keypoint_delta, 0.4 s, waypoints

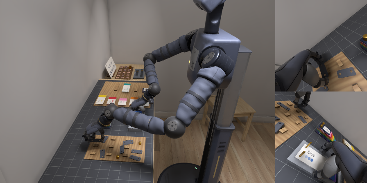R -4 746 1061, 0 100 0, -100 0 6, 67, tips 15 6 125, 24 88 126, 6 88 126, -10 40 66, -21 39 59. L -226 742 842, 0 100 0, 100 0 -7, 55, tips 15 -10 124, 24 -80 125, 6 -80 125, -10 -41 61, -21 -40 55. Base. Camera 802, 0 47 88, 100 0 0

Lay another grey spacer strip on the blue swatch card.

R490477553t500501500i500500500m500500500r500500500l500499500 L500500500485500501515500499t500494500i500502500m500503500r500500500l500501500 B500500500
